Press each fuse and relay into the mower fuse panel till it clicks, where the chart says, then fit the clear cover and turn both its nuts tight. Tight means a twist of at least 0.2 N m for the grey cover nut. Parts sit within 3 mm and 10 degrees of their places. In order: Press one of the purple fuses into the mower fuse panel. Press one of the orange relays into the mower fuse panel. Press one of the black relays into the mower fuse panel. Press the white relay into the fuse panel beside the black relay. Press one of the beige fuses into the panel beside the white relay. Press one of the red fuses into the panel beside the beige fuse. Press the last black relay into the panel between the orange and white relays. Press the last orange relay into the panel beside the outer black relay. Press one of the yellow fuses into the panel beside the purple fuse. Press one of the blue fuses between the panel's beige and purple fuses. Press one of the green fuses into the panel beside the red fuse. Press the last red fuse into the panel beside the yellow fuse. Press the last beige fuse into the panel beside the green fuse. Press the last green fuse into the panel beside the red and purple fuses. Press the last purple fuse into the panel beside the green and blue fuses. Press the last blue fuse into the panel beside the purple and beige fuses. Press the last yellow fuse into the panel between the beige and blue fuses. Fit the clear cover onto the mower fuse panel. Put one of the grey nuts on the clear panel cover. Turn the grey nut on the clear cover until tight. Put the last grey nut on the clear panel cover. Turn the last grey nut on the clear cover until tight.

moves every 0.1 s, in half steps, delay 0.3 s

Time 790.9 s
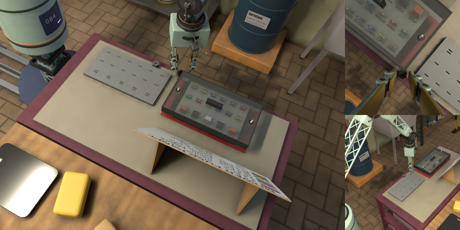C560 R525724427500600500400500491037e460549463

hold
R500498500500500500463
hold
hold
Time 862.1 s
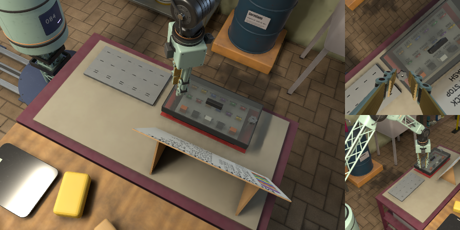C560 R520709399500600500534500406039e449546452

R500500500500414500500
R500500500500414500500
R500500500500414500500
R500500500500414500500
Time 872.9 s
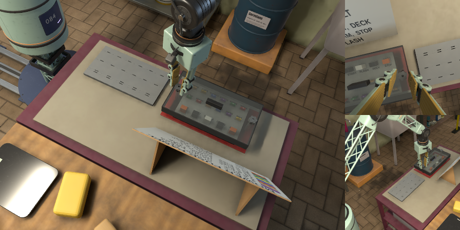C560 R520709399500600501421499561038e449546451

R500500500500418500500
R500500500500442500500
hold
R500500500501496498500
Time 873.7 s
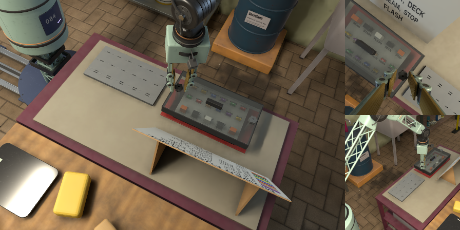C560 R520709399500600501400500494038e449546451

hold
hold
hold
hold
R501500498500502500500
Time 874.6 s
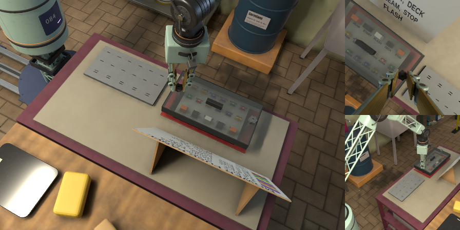C560 R520709399500600501400500495026e449546451

R501500498500586500500
R501500498500588500500
R500500500500588500500
R500500500500588500500
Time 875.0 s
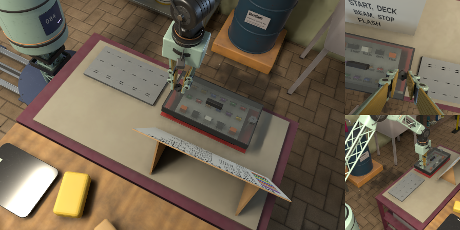C560 R520709399500600500413500550026e449546451

R500500500500586500500
R501500498500586500500
R501500498500586500500
R500500500500586500500
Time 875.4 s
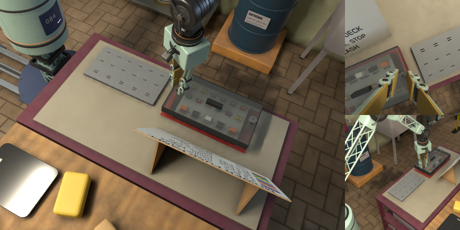C560 R520709399500600500452500588026e449546452

R500500500502586501500
R500500500502586501500
R500500500500586500500
R500500500500586500500
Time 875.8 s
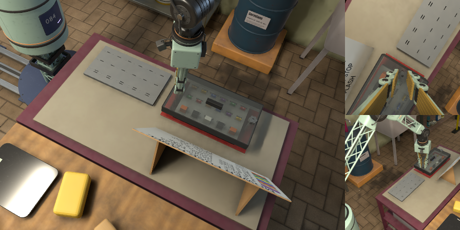C560 R520709399500600500520500598026e449546452

R500500500502586501500
R500500500500586500500
R500500500500586500500
R500500500500586500500
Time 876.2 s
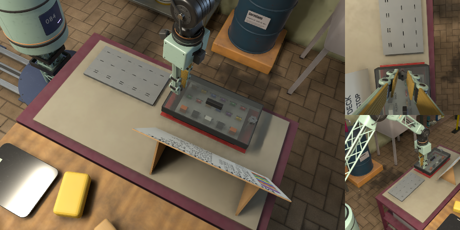C560 R520709399500600500573500569026e449546452

R500500500500586500500
R500500500501586498500
R500500500500586500500
R502500501500586500500
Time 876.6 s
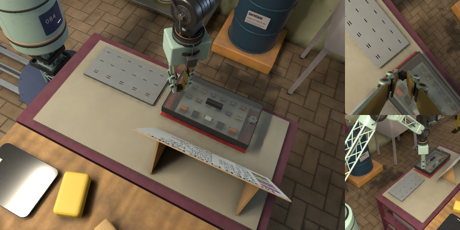C560 R520709399500600500599500514026e449546452

R502500501501586498500
R502500501501586498500
R500500500500586500500
R502500501500586500500
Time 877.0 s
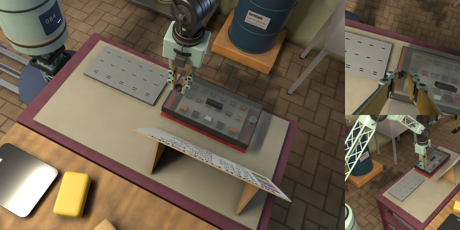C560 R520709399500600500589500454026e449546452

R502500501501586498500
R502500501500586500500
R502500501500586500500
R502500501501586498500
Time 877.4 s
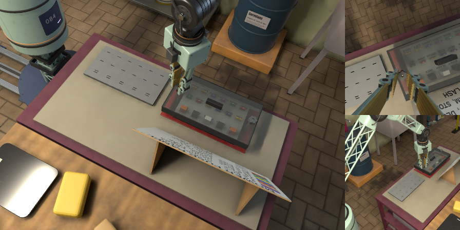C560 R520709399499600500552500415026e450546452

R503500499500586500500
R503500499500580500512
R503500499498552499500
hold
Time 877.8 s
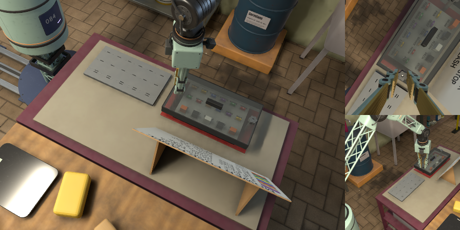C560 R520709399499600500485500401026e450547452

R499500502500502500500
R498500499500494500500
R498500499500466500500
R500500500500434500500
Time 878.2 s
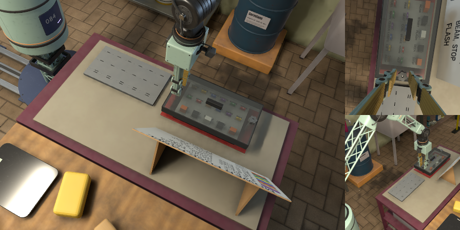C560 R521709399500600500456499410039e450546452

R500500500500416500500
R500500500500412500500
R500500500500412500500
R500500500500414500500
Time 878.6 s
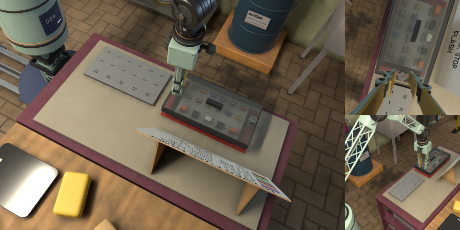C560 R520709399500600500485500401039e450546452

R500500500500414500500
R500500500500414500500
R500500500500414500500
R500500500500414500500
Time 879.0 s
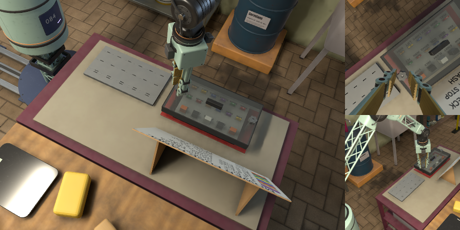C560 R520709399500600499546499411039e449546452

R500500500500414500500
R500500500500414500500
R500500500500414500500
R500500500500416500500
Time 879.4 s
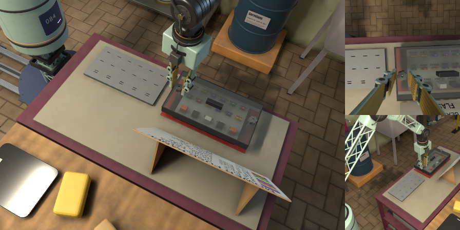C560 R520709399500600500589499454039e449546452

R500500500500414500500
R500500500500414500500
R500500500500414500500
R500500500499414502500
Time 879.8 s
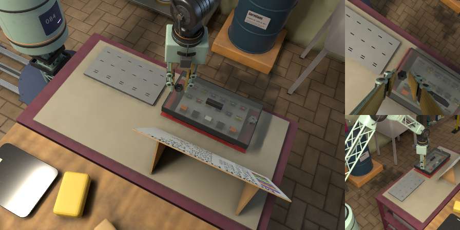C560 R520709399501600500599499514039e449546452

R500500500499414502500
R500500500500414500500
R500500500500414500500
R500500500500414500500
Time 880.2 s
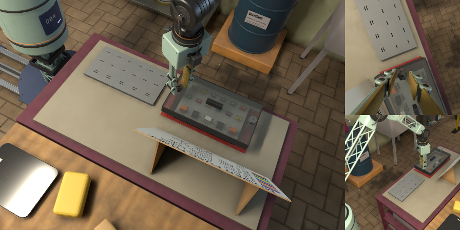C560 R520709399500600500572500569039e449546452

R500500500500414500500
R498500499500416500500
R500500500500414500500
R500500500500414500500
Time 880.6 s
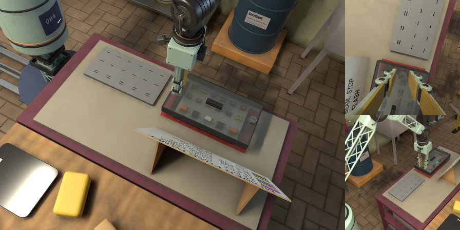C560 R520709399500600500518500598039e449546452

R500500500500414500500
R500500500500414500500
R500500500500414500500
R500502500500414500500
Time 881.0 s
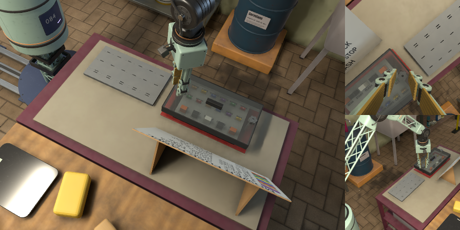C560 R520709399500600500458500591039e449546451

R500500500500414500500
R500500500500414500500
R500500500500414500500
R500500500500424500500
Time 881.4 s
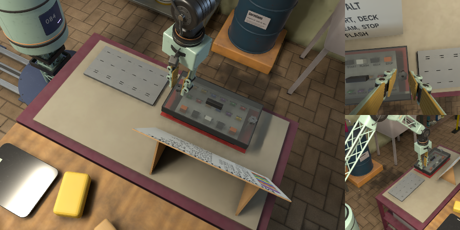C560 R520709399500600500417500556039e450546451

R500500500500456500500
hold
hold
R500500500500502500461
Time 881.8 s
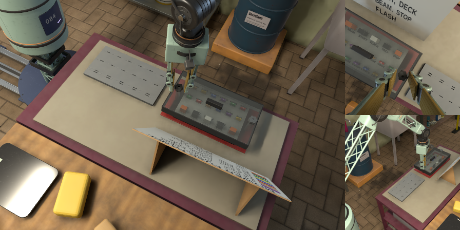C560 R520709399499600500400499495039e450547452

hold
R500500500500500500500
hold
hold
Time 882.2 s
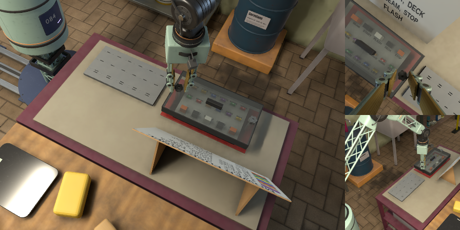C560 R520709399500600500400500493038e450546452

hold
hold
R500500500500524500500
R500500500500558500500
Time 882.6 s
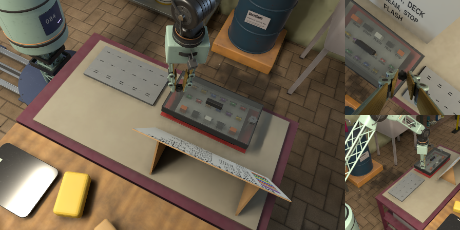C560 R520709399500600500400500493027e450546452

R500500500500580500500
R500500500500586500500
R500500500500586500500
R502500501500586500500
